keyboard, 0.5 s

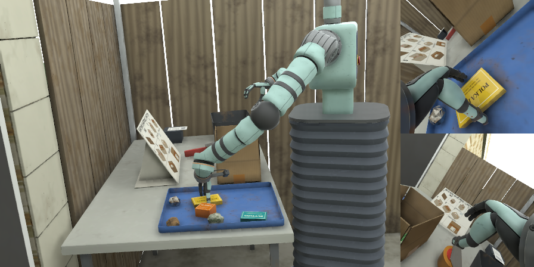R 229 372 2017, -48 82 -31, -85 -53 -7, 52, tips 13 7 104, 18 71 105, 3 72 105. L -29 636 1465, 1 100 0, 20 0 -98, 81, tips 12 11 103, 18 -89 104, 4 -89 105. Base. Camera 660, -2 25 97, 100 8 0

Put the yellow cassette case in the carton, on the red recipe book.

R> x1 L> f5 s1 thumb 0 -3 1 index 0 2 1 middle 0 5 0
